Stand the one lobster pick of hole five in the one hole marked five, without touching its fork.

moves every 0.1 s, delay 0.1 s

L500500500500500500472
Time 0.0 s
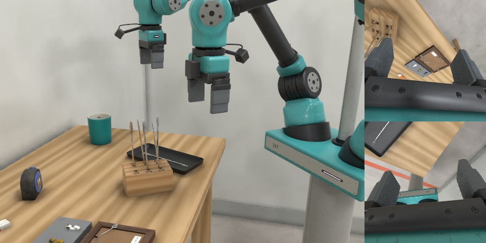C518 R475550548500600500457500590094 L514555448500600500542500409094

R500500501 L499501503499498499500
R500500504 L497503507498495498500
R499500508 L495507515496489496500
R498500512 L492511525494481494500
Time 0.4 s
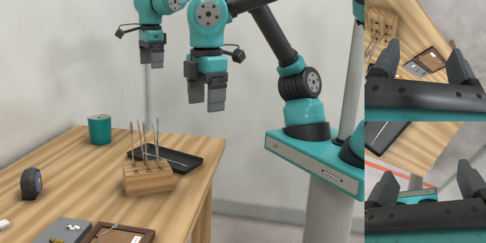C518 R475550550500600500457500590094 L513557451504600497550495413067

R498500516 L490514533492476493500
R498500518 L490515537491474494500
R497500520 L490516539490472494500
R497500521 L489517539489471495500
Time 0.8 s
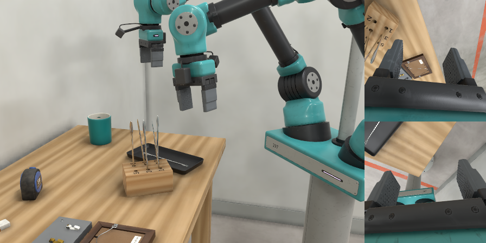C518 R474550558500600500457500590094 L509563467516598487578479440066

R497500521 L489518538489472496500
R497500520 L489519537489472497500
R497500518 L488520534488472498500
R498500516 L486521533487472500500
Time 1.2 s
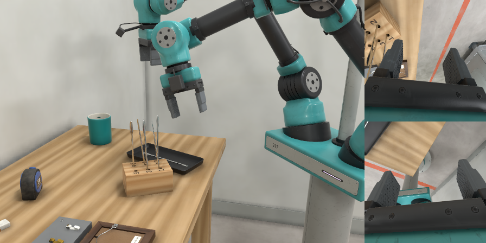C518 R473550567500600500457500590094 L504571483528594479593468483066

R499500512 L485521531487473501500
R499500509 L484523530487472502500
R499500505 L483524528487472503500
L482526527487473504500
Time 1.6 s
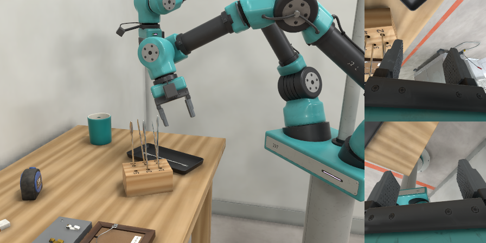C518 R472550571500600500457500590094 L497581496535590474592473529066

L481527527487473504500
L480527526486473505500
L480527524487474506500
L482525522488476506500
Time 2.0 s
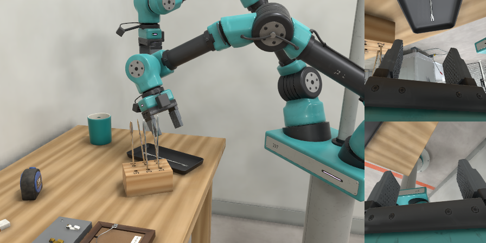C518 R472550571500600500457500590094 L489593508539587471573489567066

L487520517491481505500
L491514512495488503500
L495507506497494502500
hold
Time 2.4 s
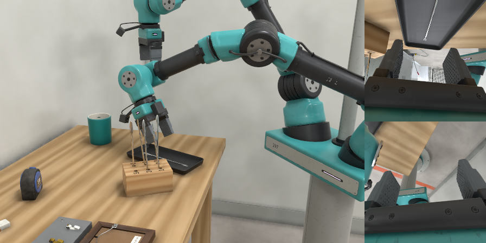C518 R472550570500600500457500590094 L485599513541586471558500581066

hold
hold
L500501500500500500464
L501505500
L503510500
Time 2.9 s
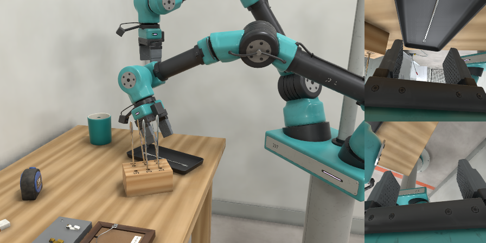C518 R472550570500600500457500590094 L485600513540587471558500581058

L505517499
L506521499
L505519499
L503513500
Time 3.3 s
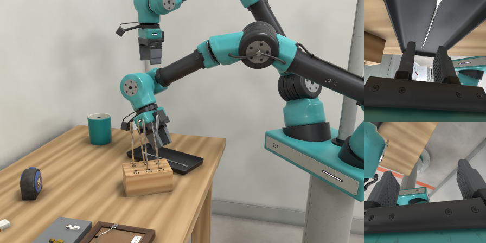C518 R472550570500600500457500590094 L486606513541587470558500581030

L502507500
hold
hold
hold
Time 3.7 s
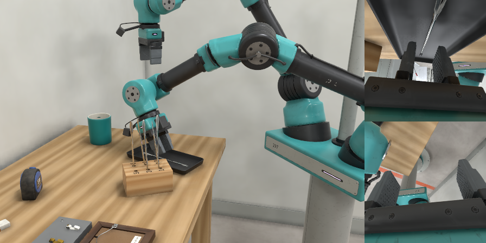C518 R472550570500600500457500590094 L487610513541587471558500581030

L502502498500500500484
L504504497
L505508496
L505510496
L504508497
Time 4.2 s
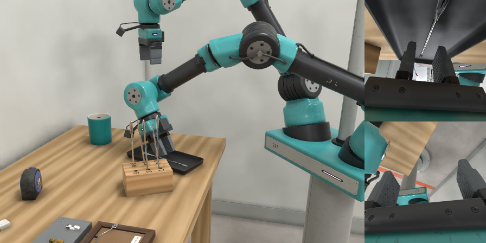C518 R472550570500600500457500590094 L489612512541587470558500581027

hold
L500501500
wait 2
L500501500500500500486
hold
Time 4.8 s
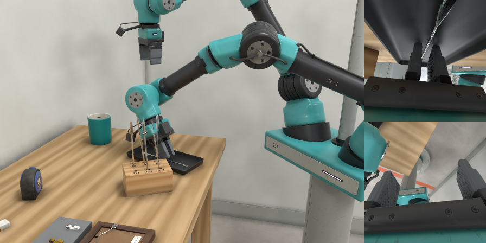C518 R472550570500600500457500590094 L490614511540587470558500581014

L500500500
hold
hold
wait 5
L500494499503502502500
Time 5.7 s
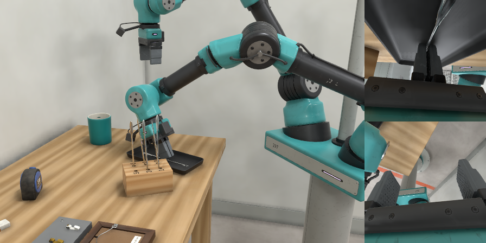C518 R472550570500600500457500590094 L490614511540587471558500581003

L501487498506504505500
L506475496512506510500
L511465494517507514500
L517459489521505516500
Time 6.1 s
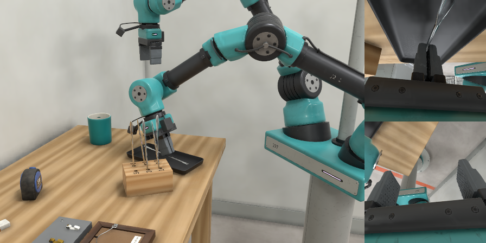C518 R472550570500600500457500590094 L492606510529594480564496577003

R500500500 L520459485522504516500
L521459478522503517500
L519462473521502517500
L514467466520502516500
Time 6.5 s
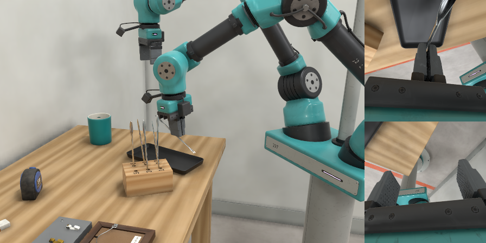C518 R472550570500600500457500590094 L500588502504599511571489570003

L508470461518503517500
L501477455517503516500
L496484453516502515500
L490491450516501516500
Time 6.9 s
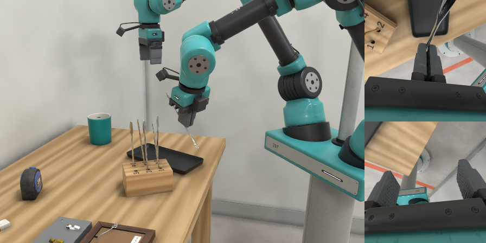C518 R472550570500600500457500590094 L502577485482591538576489564003

L485496451516499516500
L482501451517496516500
L481503452518493517500
L481504455516492517500
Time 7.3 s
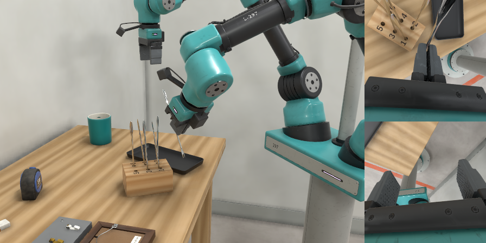C518 R472550570500600500457500590094 L495576463460571557576491564003

L481505460514491516500
L486504471510493513500
L491503482505495509500
L496501492
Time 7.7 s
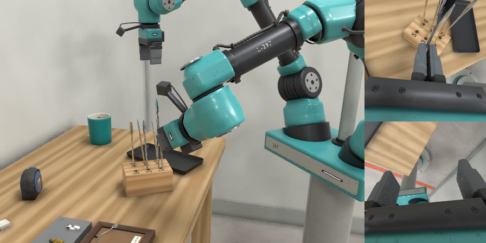C518 R472550570500600500457500590094 L488577449442551563571494570003

hold
L500500500500500500500
hold
L499500501
L497500503
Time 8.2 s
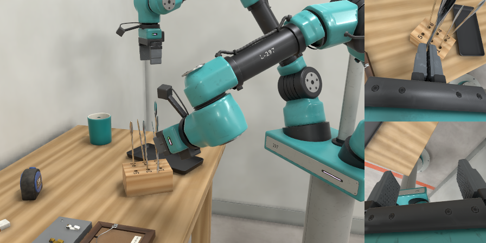C518 R472550570500600500457500590094 L487577447439548563569495572003

L494500506
L489501512
L484501517
L480503520
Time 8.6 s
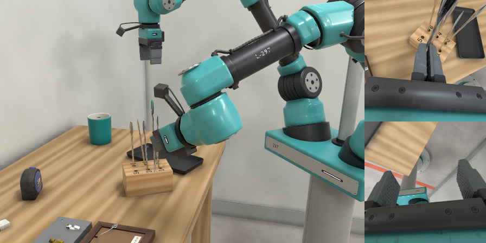C518 R472550570500600500457500590094 L483577451439548563570495572003

L479504520
L480506520
L483508516
L488507511
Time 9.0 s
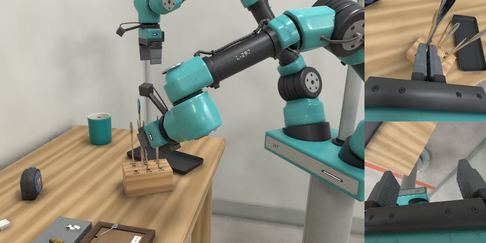C518 R472550570500600500457500590094 L475580460439548563570495572003

L493506506
L497503503
hold
hold
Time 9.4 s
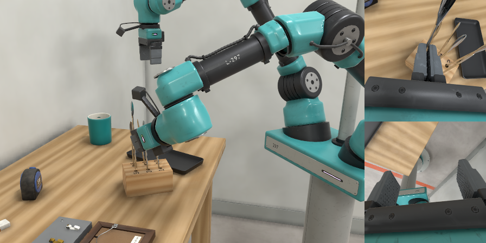C518 R472550570500600500457500590094 L472582462439548563569495572003

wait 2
L500501500
L500502500
L500504500
L500505500
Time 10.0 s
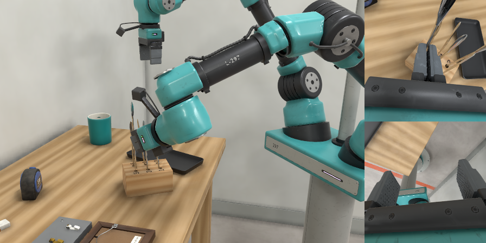C518 R472550570500600500457500590094 L472582462439548563569495572003

L500505500
L500503500
L500502500
hold
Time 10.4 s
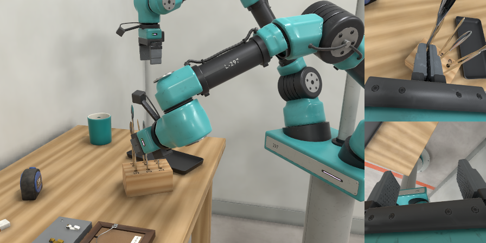C518 R472550570500600500457500590094 L472584462439548563569495572003

hold
hold
L500502500
L500506500
L500511500
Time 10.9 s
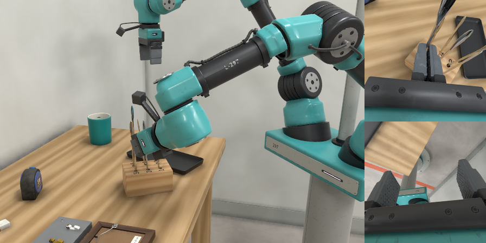C518 R472550570500600500457500590094 L472585462439548563569495572003

L500514500
L500516500
L500517500
L500515500
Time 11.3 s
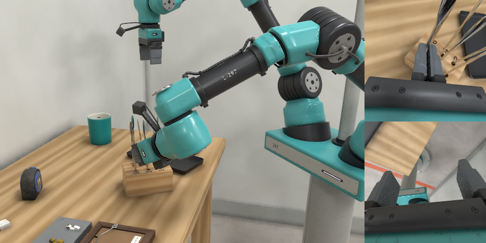C518 R472550570500600500457500590094 L472592462439548563569495572003

L500510500
L500505500
L500503500
hold
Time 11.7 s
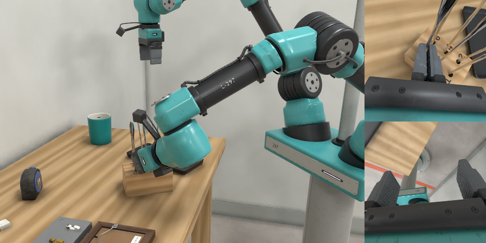C518 R472550570500600500457500590094 L472595462439548563569495572003

hold
hold
L500500501500500500510
L500500501500500500507
L500500500
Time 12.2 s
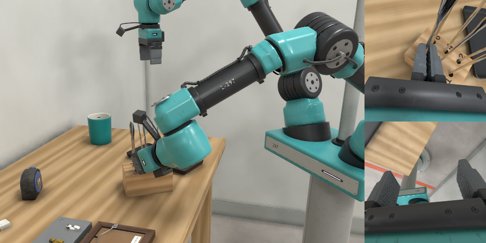C518 R472550570500600500457500590094 L472595462439548563569495572008

hold
L501500498
L504500496
L509499492
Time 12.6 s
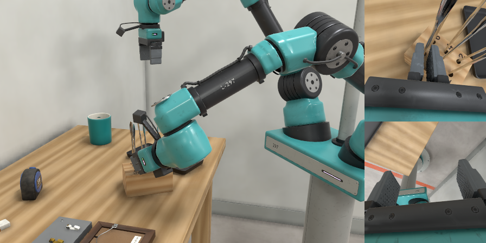C518 R472550570500600500457500590094 L472595462439548563569495572009

L514497487
L518494482
L520492481
L520489482
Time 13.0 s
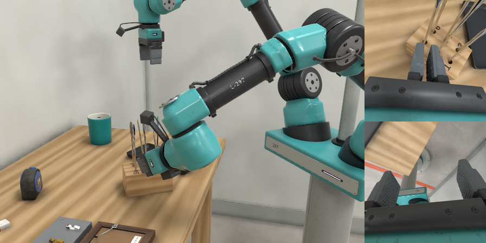C518 R472550570500600500457500590094 L479594456438548563569495572009

L518488484
L514488487
L509492491
L504495496
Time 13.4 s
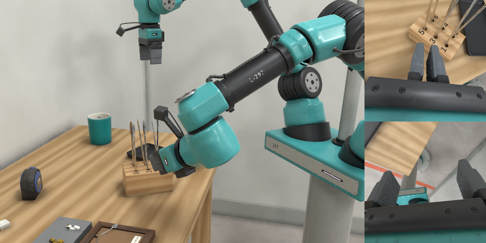C518 R472550570500600500457500590094 L486589449438548563569495572009

L501498499
hold
hold
hold
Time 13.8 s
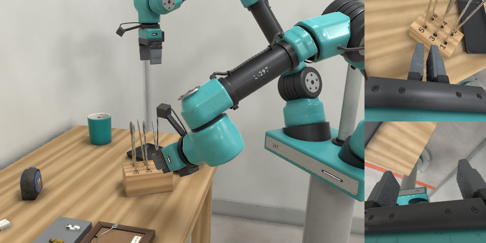C518 R472550570500600500457500590094 L486588448439548563569495572009

L500500500
hold
hold
hold
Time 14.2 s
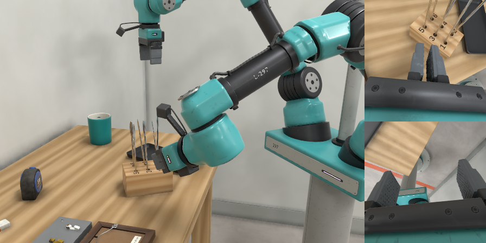C518 R472550570500600500457500590094 L486588448439548563569495572009

hold
hold
hold
hold
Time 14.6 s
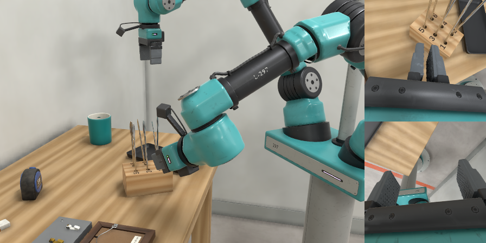C518 R472550570500600500457500590094 L486588448439548563569495572009

done
